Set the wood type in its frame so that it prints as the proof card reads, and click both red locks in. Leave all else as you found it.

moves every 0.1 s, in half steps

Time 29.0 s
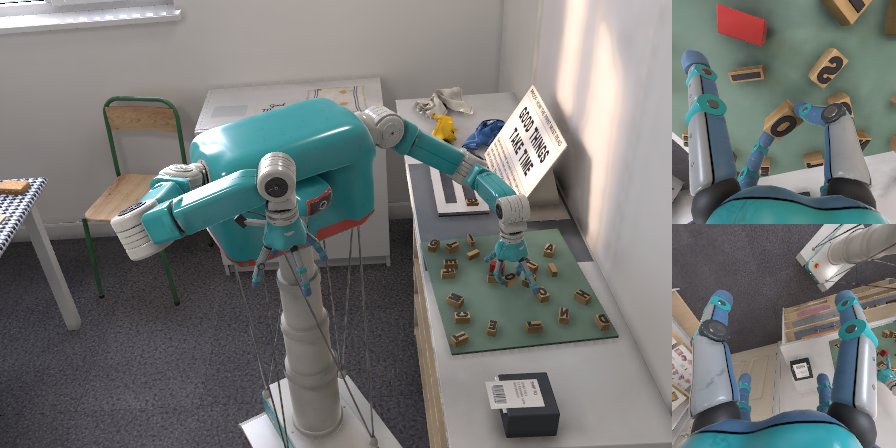C535 R470713512500600501588500548126t500427623i572500623m500572623r428500623e402685517 L601805607503600495584500554035t500524624i590500614m500475623r409500613e581763680

L498486514500502500500r501500501
L498474532501504498500
L496476561503510499500
L494482588503514497500r499500499
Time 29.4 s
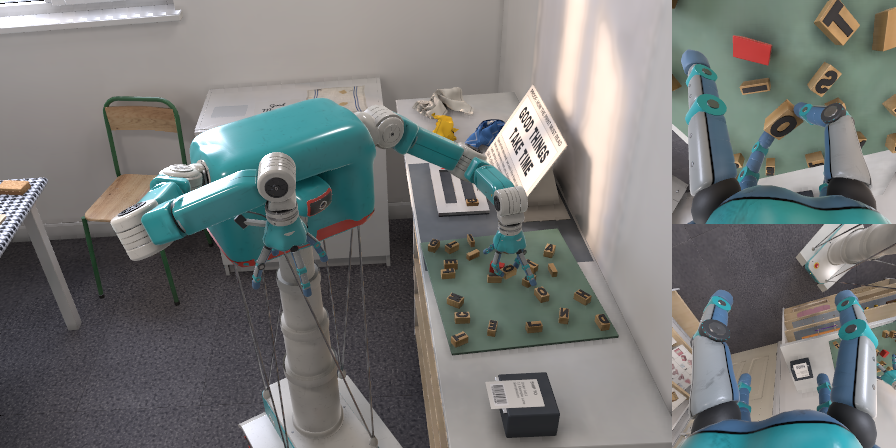C535 R470713512500600501588500548126t500427623i572500623m500572623r428500623e402685517 L600802615503600496587499550035t500524624i590500614m500475623r409500613e581760687

L491490609502516494500e468468604
L490494624502518494500e452464615
L489496630502518494500r500500499e441454616
L490496628502518494500r501500501e431450608
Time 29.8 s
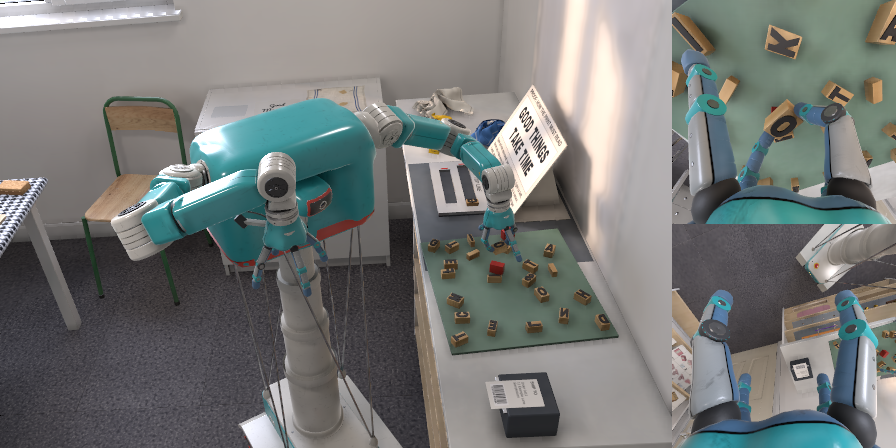C535 R470713512500600501588500548126t500427623i572500623m500572623r428500623e402685517 L598801640507600497592495538035t500524624i590500614m500475623r409500613e571751711

L490496628502520494500e420452599
L491496631504520495500
L491496631504518495500r500500499
L489496630502518494500e384484560
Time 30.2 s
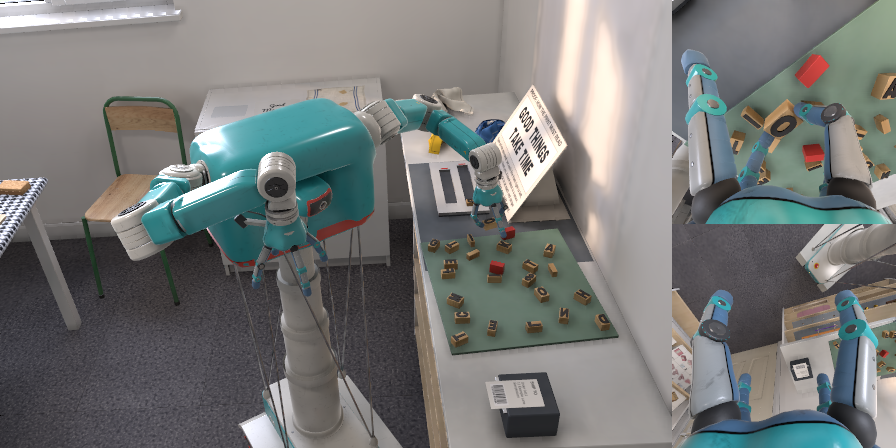C535 R470713512500600501588500548126t500427623i572500623m500572623r428500623e402685517 L597801668510599497597491524035t500524624i590500614m500475623r409500613e552741731

L489496630503518493500e367524538
L489498630503518493500r500500501e370542515
L489504630502520494500e382548498
L489510625502520494500e401552483
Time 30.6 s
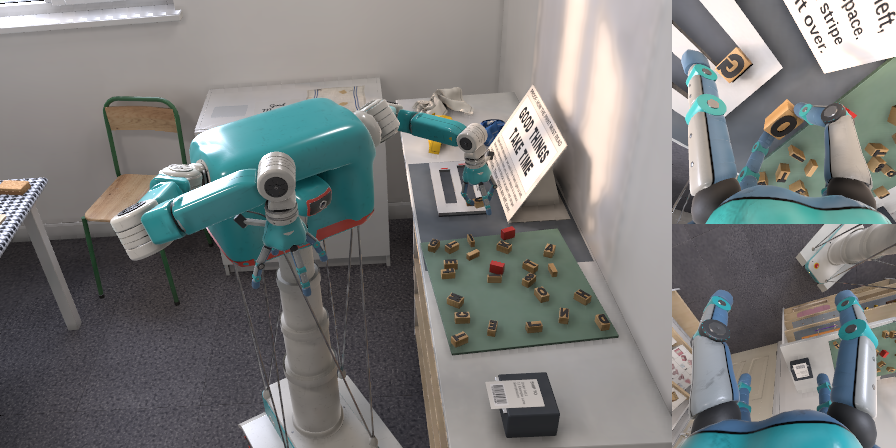C535 R470713513500600501588500548126t500427623i572500623m500572623r428500623e402685517 L595801696515599495598486510035t500524624i590500614m500475623r409500613e524748736

L489518615502518494500e425552473
L490522598502516496500r500500499e448548470
L493520569501510498500e470538472
L496514542503506499500e488528478
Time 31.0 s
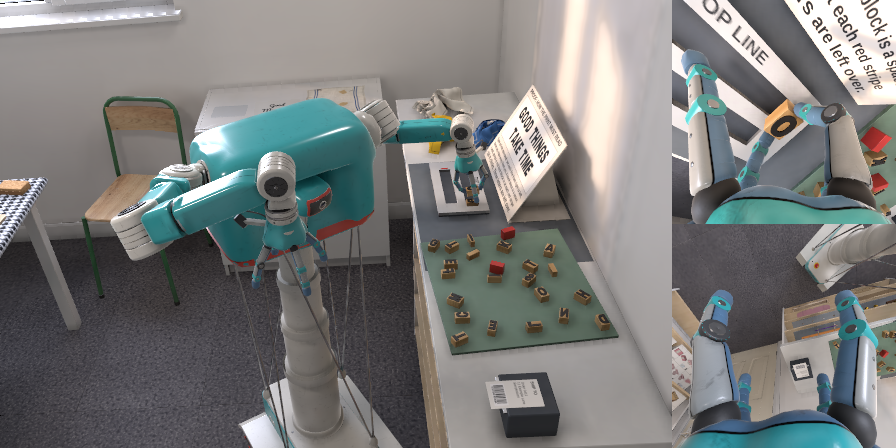C535 R470712513500600501588500548126t500427623i572500623m500572623r428500623e402685517 L593806718518598493598482500035t500524624i590500614m500475623r410500613e511758730

L499506519m500504499r500500501e495516487
hold
hold
hold
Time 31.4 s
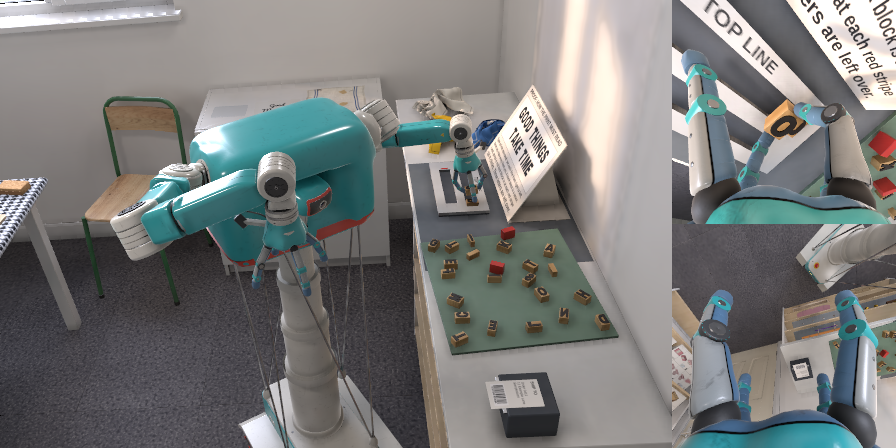C535 R470713513500600501588500548126t500427623i572500623m500572623r428500623e402685517 L593807720518598494598482498035t500524624i590500614m500475623r410500614e511760728

Lr499500499
hold
hold
L499508497r500500499
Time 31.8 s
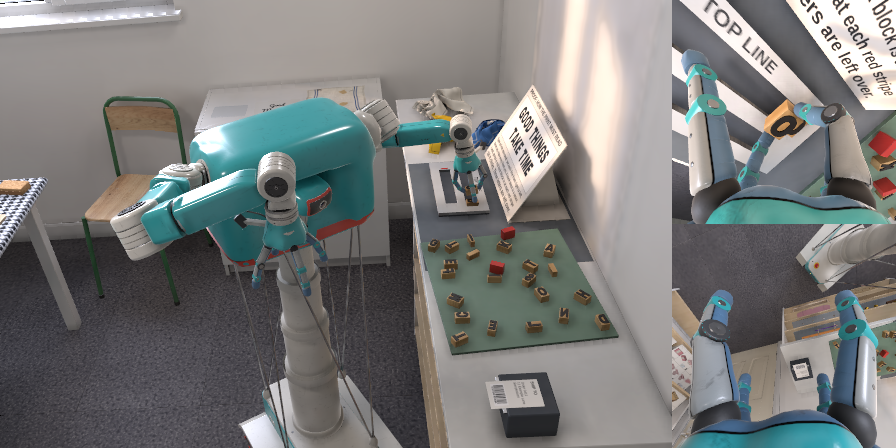C535 R470713513500600501588500548126t500427623i572500623m500572623r428500623e402685517 L593807720518598495598482498035t500524624i590500614m500475623r409500613e511760728

L500518496498502499500r501500501
L500518496
L499514497
L497510501r500500499
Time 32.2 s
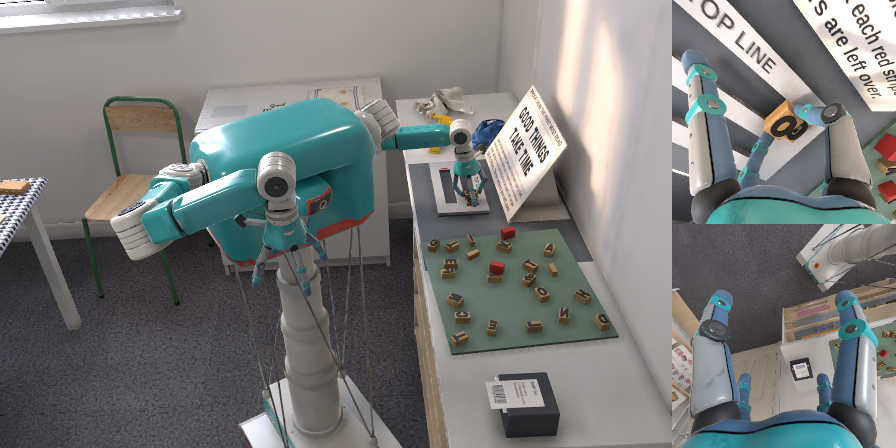C535 R470713513500600501588500548126t500427623i572500623m500572623r428500623e402685517 L593811719518598494598482497035t500524624i590500614m500475623r409500613e510762727

L495504502r498500498
L494500500499500502500r499500499
L496500500500500506500r501500500
L502502501500500515500
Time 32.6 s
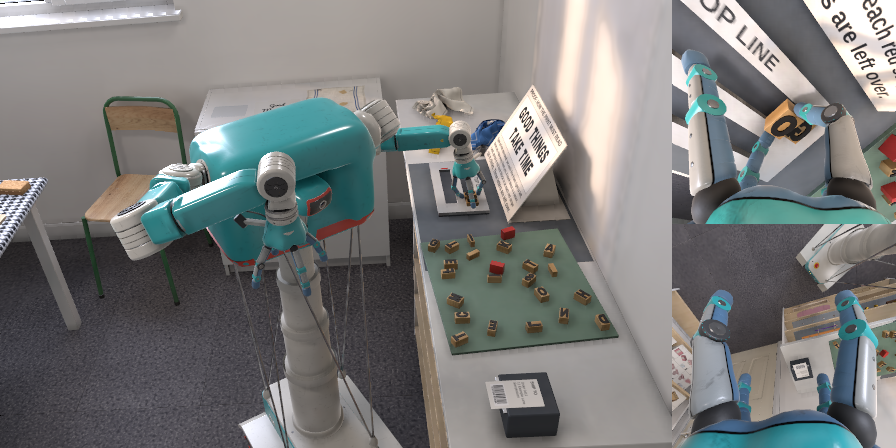C535 R470713512500600501588500548126t500427623i572500623m500572623r428500623e402685517 L592812719516598493599484498035t500524624i590500614m500476623r409500613e510762727

L504504500501500524500
L507506499501500524500
L508504497500500515500
L504500491501500507500
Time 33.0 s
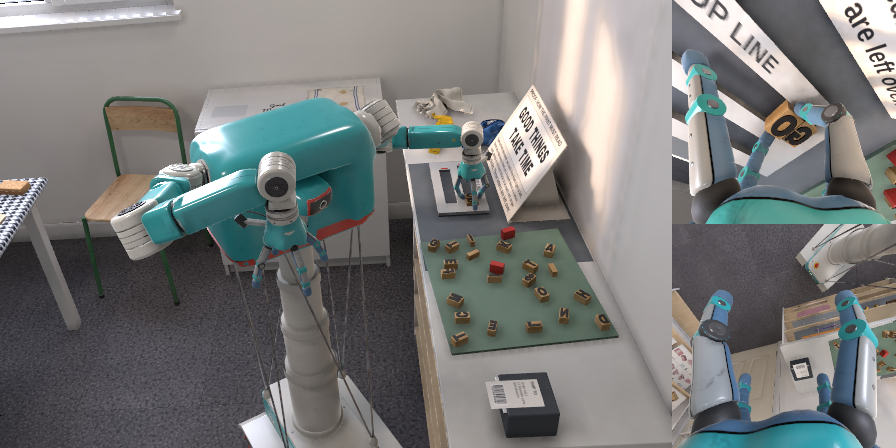C535 R470713513500600501588500548126t500427623i572500623m500572623r428500623e402685517 L593814719501600494600499497035t500524624i590500614m500476623r411500614e520760728

L500498489501500503500
L501498492
L502500496
L500500500
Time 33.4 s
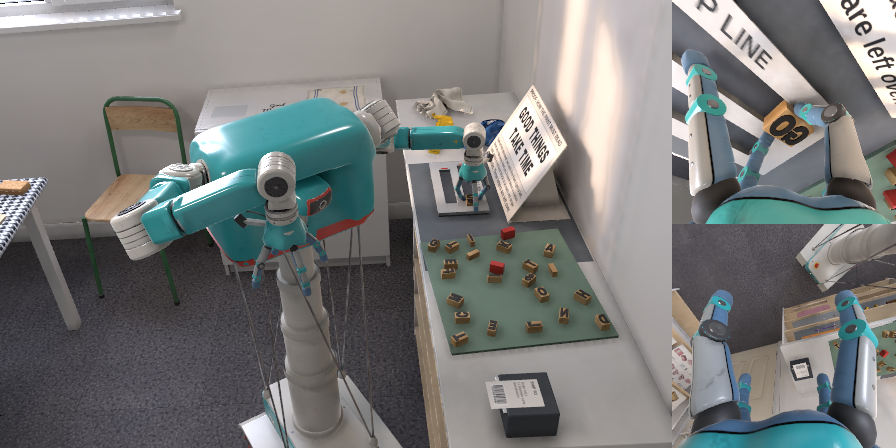C535 R470713513500600501588500548126t500427623i572500623m500572623r428500623e402685517 L593814717500600494600500497035t500524624i590500614m500476623r411500613e521761728

hold
hold
Lt500498499i502500499m500503499r499500500
L498494499t500499500i501500499m500501500
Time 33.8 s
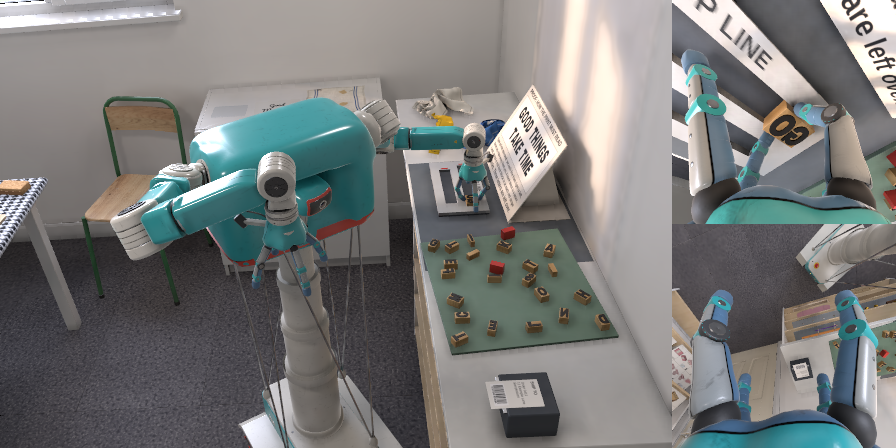C535 R470713513500600501588500548126t500427623i572500623m500572623r428500623e402685517 L593814717500600494600500497035t500524624i590500614m500475623r411500613e521761728

Lt500501500i500500499m500499500r501500500
L500492500t500502500i499500500m500498500r501500500
L500480500t500503500i498500502m500496500
L501464498t500505500i500500501m500495500
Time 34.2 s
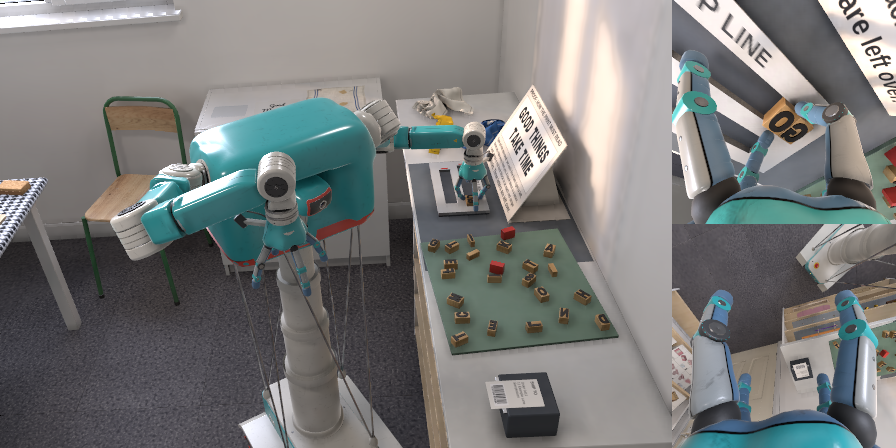C535 R470713512500600501588500548126t500427623i572500623m500572623r428500623e402685517 L593813717500600494600500497039t500526624i590500613m500474624r411500613e521760729

L501454487500504500500t500506500i501500500m500495500r497500498e506492507
L502450468500510500500i504500496r495500497
L506458438500518500500t500502499r495500497
L510472409500526500500i505500496r496500497
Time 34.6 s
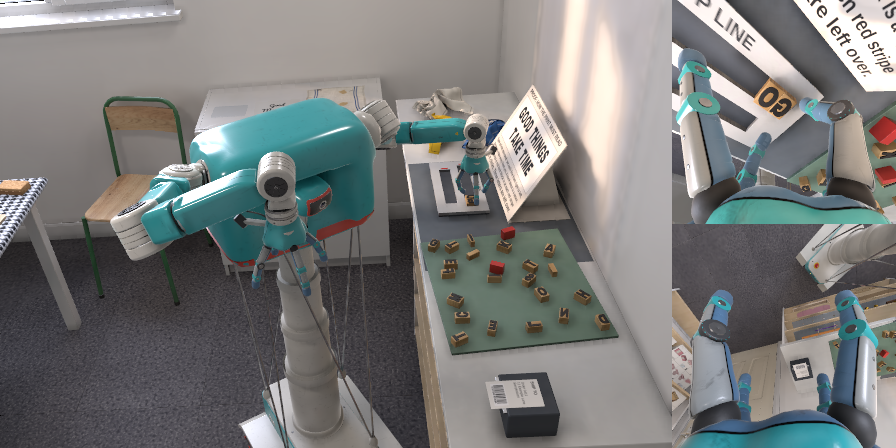C535 R470713513500600501588500548126t500427623i572500623m500572623r428500623e402685517 L594803709500600495599500490049t500532624i592500612m500469624r407500611e524758730

L512486384498534499500i504500497r497500498
L515492370498540499500e574496489
L520496363499542502500i501500499e597476491
L522498364499542502500e606482475
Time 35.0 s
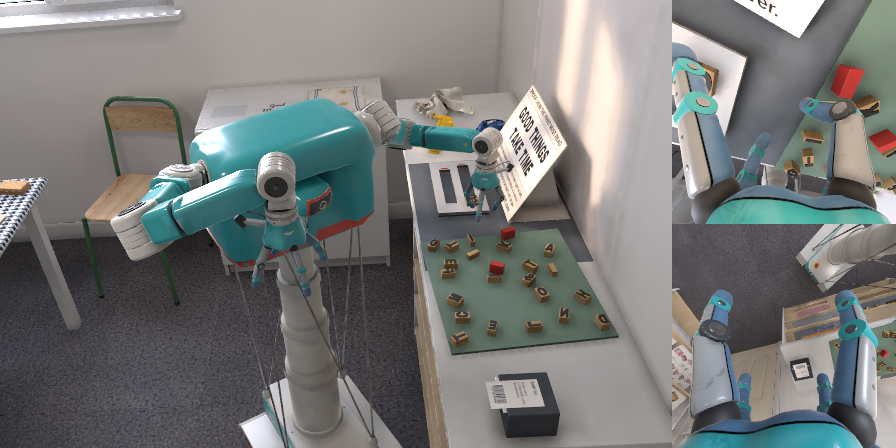C535 R470713513500600501588500548126t500427623i572500623m500572623r428500623e402685517 L597802682498600495592500462049t500531623i596500609m500469624r403500608e540757727

L526498366498542499500e612482460
L527498366498540499500e614486445
L529496367500540500500i502500498e609498424
L533496369499542502500e599508407
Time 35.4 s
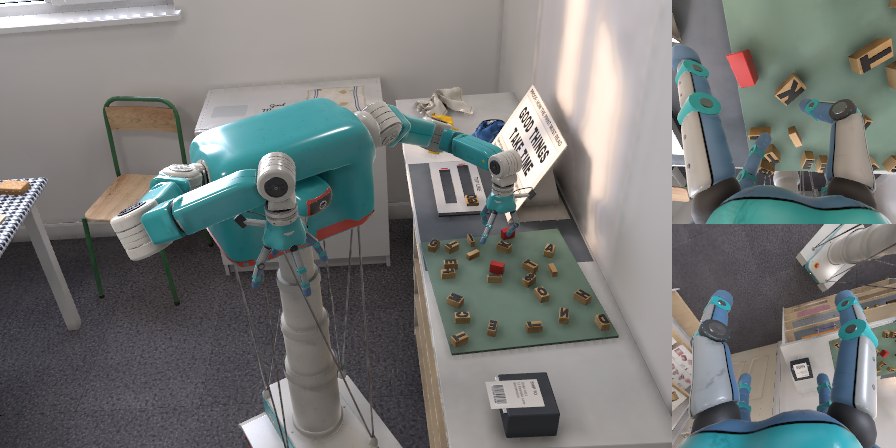C535 R470713512500600501588500548126t500427623i572500623m500572623r428500623e402685517 L603802652497600496576500435049t500531623i595500610m500469624r404500608e564755715

L537496370497542501500e587508395
L539496369498542499500e577506387
L541496370498540499500e567504381
L542498372498540499500e554502375
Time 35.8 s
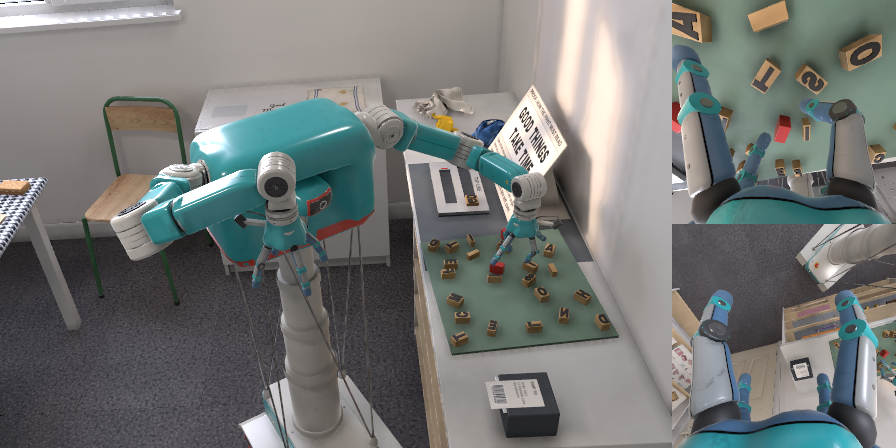C535 R470713512500600501588500548126t500427623i572500623m500572623r428500623e402685517 L611802624495600498552501415049t500531623i595500610m500469624r404500608e582756690

L541504385498538499500e538502382
L538512403498532499500
L526516433498522499500
L517514459499514497500
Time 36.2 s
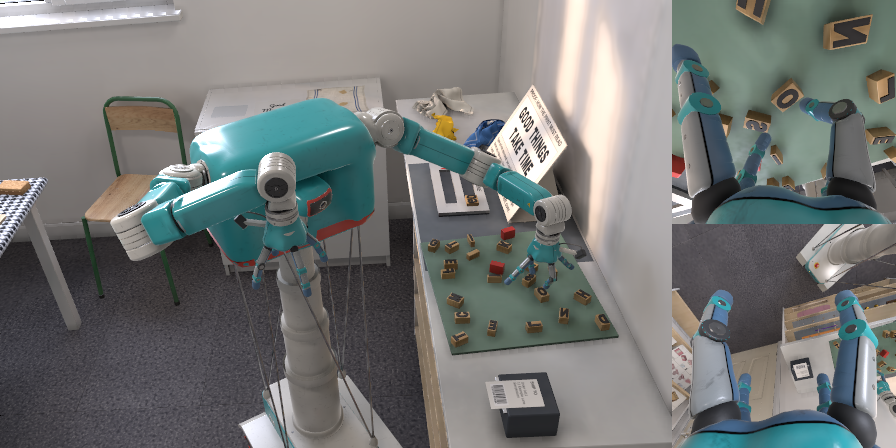C535 R470713512500600501588500548126t500427623i572500623m500572623r428500623e402685517 L619805603494600499530501405049t500531623i595500610m500469624r404500608e588756667

L505508483
L502500496
hold
hold
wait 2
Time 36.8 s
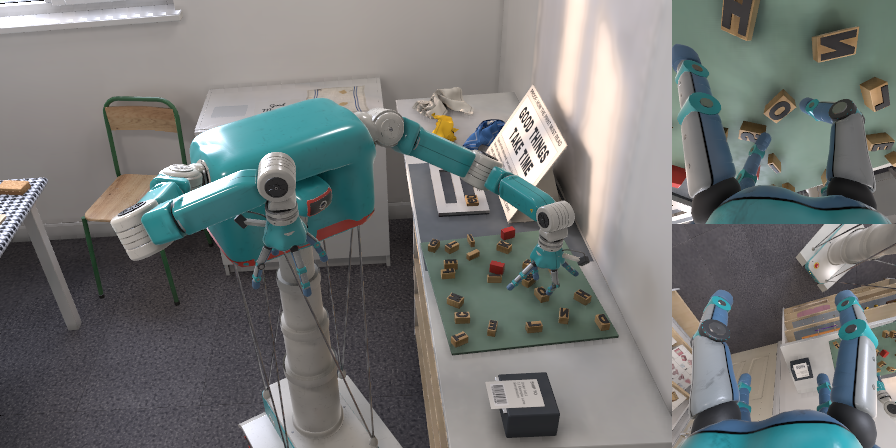C535 R470713512500600501588500548126t500427623i572500623m500572623r428500623e402685517 L621806600495600499528500404049t500531623i595500610m500469624r404500608e588756665

hold
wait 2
L498508506
L499520508500502500500
L499526508
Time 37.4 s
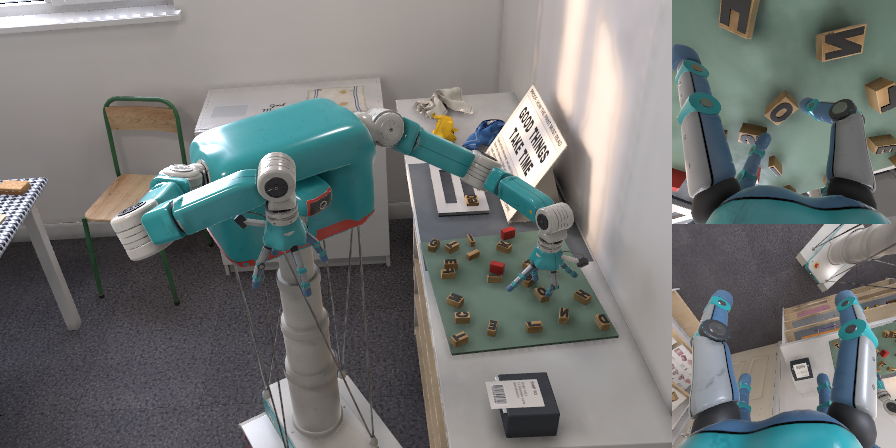C535 R470713512500600501588500548126t500427623i572500623m500572623r428500623e402685517 L620809601495600499527500404049t500531623i595500610m500469624r404500608e588757665

L498524504t500496500i501500499m500505499
L499518502m500506499
L499510502t500496500
Lt500496500i502500498m500505500
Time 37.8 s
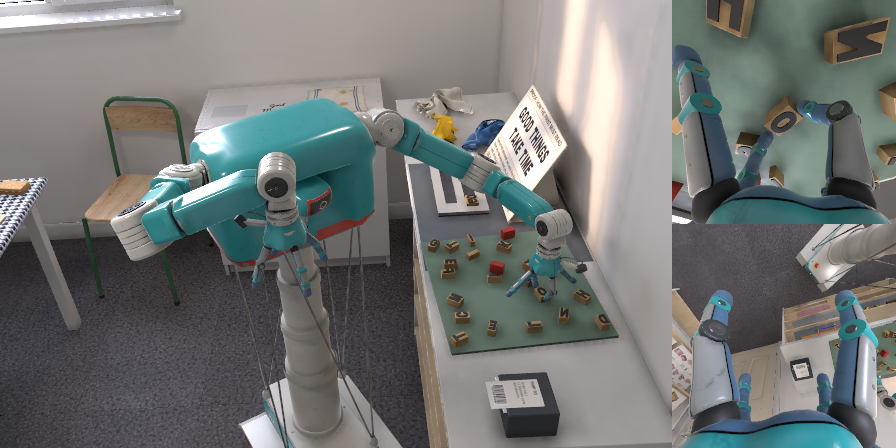C535 R470713512500600501588500548126t500427623i572500623m500572623r428500623e402685517 L620814601495600499527500404041t500528623i594500610m500473623r404500608e587758665

L499498502t500496500m500504500
Lt500496500m500504500
L499494502t500498500m500505500
L499486502i501500499m500503499r501500501
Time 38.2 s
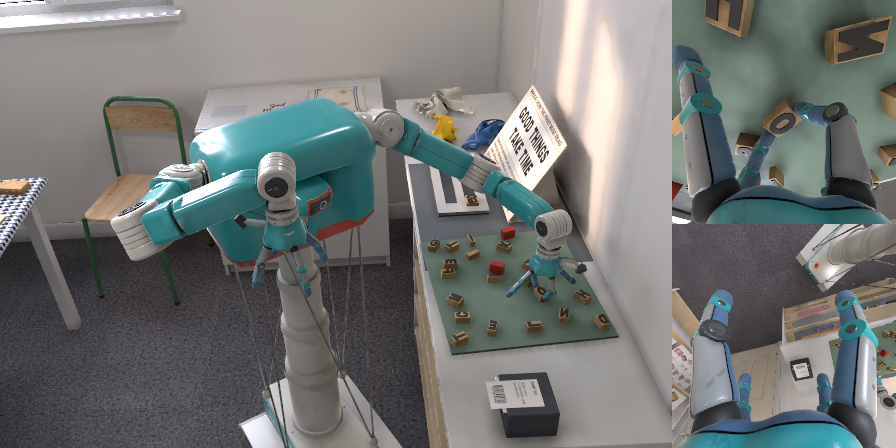C535 R470713512500600501588500548126t500427623i572500623m500572623r428500623e402685517 L620813601495600499527500404035t500525623i594500610m500476624r404500608e587758665

L499476502r502500502
L500464500t500496499i499500500m500504498r503500502
L500458500
L499466502r502500501e504494502
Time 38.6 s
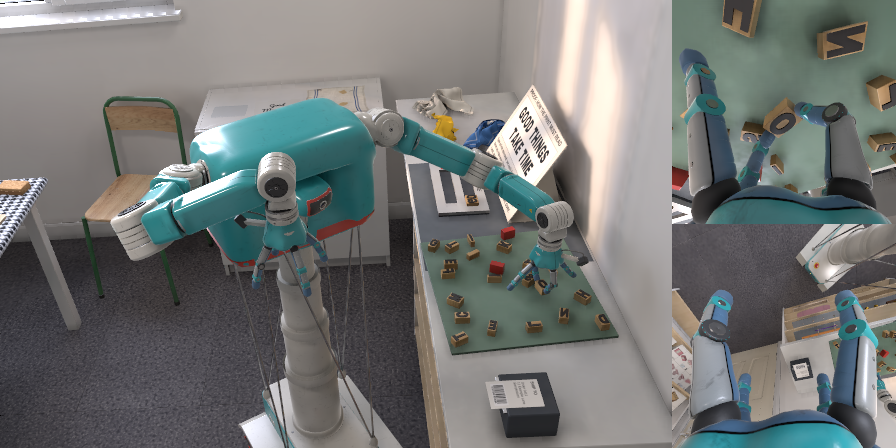C535 R470713512500600501588500548126t500427623i572500623m500572623r428500623e402685517 L620806601495600499527500404035t500524623i591500613m500476623r407500611e588756666

L499476502t500497499i502500499r503500502
hold
hold
hold
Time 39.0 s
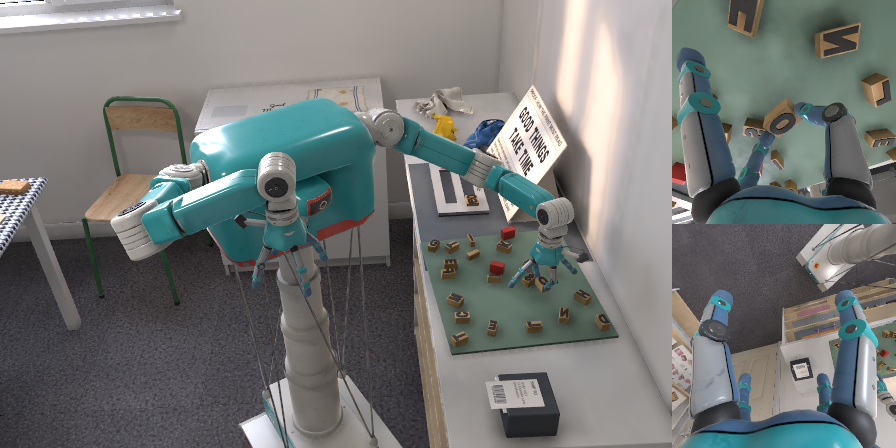C535 R470713512500600501588500548126t500427623i572500623m500572623r428500623e402685517 L620805601495600499527500404035t500524623i592500612m500476623r409500613e589756666

L495484513500498500500i499500500r501500501
L487474531497492501500
L477476560496482500500i498500501
L469484585496474498500e476502594
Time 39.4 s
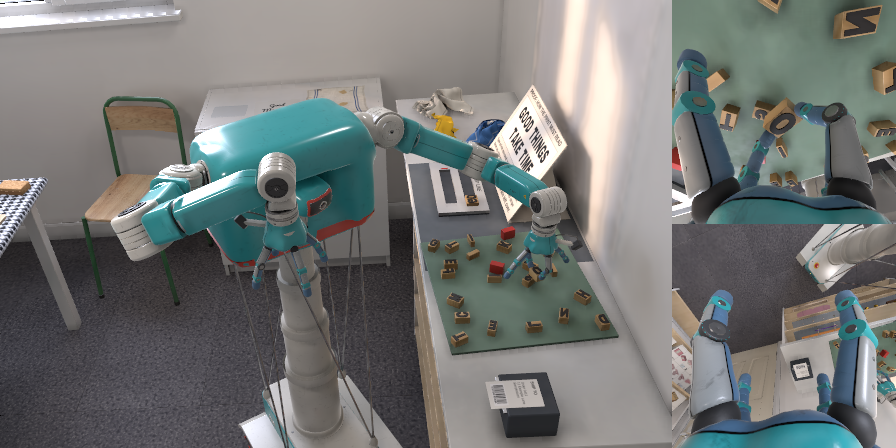C535 R470713512500600501588500548126t500427623i572500623m500572623r428500623e402685517 L617801611496600496536498407035t500524623i591500613m500476623r410500613e588755675

L463490604496470498500e462504612
L460494618496466498500e449498622
L459496624496462498500e436494623
L461498625496462498500e423492617
